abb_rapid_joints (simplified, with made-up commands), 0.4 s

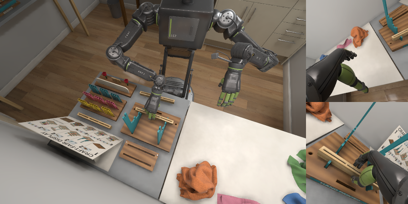R joints 75 27 -96 101 26 -81 94, 548 -80 66, 17 -4 -98, 97 -16 18, 29, tips 14 25 124, 24 69 125, 6 69 125, -10 41 65, -22 39 58. L joints 53 56 -31 129 57 -102 50, 435 251 235, 0 0 -100, -100 0 0, 96, tips 15 12 123, 21 -106 124, 4 -106 125, -13 -107 122, -28 -104 102. Torso joints 415. Base. Camera 870 13 876, -45 -13 -88, -21 98 -3
T_ROB_R: MoveAbsJ [74.7,27.2,-95.6,101.3,26.1,-80.8,93.9], v10, fine, tool0;
T_ROB_R: g_MoveTo 29.0;
T_ROB_R: Set_thumb [14.5,24.7,124.4];
T_ROB_R: Set_index [23.6,68.5,125.4];
T_ROB_R: Set_middle [6.2,68.9,125.0];
T_ROB_R: Set_ring [-9.8,40.9,64.6];
T_ROB_R: Set_little [-21.7,39.4,57.9];
T_ROB_L: MoveAbsJ [52.6,55.8,-31.3,129.4,56.9,-101.6,50.1], v10, fine, tool0;
T_ROB_L: g_MoveTo 96.0;
T_ROB_L: Set_thumb [15.0,12.0,123.1];
T_ROB_L: Set_index [21.1,-105.6,124.2];
T_ROB_L: Set_middle [4.0,-106.2,125.3];
T_ROB_L: Set_ring [-12.6,-106.9,121.5];
T_ROB_L: Set_little [-28.2,-104.4,102.2];
Set_torso [415.3];
Set_base [0.0,0.0,0.0];

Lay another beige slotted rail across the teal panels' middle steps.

T_ROB_R: MoveAbsJ [78.9,28.4,-94.3,104.8,31.0,-83.6,92.7], v100, fine, tool0;
T_ROB_R: g_MoveTo 29.4;
T_ROB_R: Set_thumb [14.5,24.8,124.4];
T_ROB_R: Set_index [23.6,67.7,125.5];
T_ROB_R: Set_middle [6.3,68.9,125.0];
T_ROB_R: Set_ring [-9.8,39.9,65.7];
T_ROB_R: Set_little [-20.7,39.4,59.3];
T_ROB_L: MoveAbsJ [52.5,55.8,-31.3,129.5,56.8,-101.6,50.1], v10, fine, tool0;
Set_base [0.2,0.2,0.0];
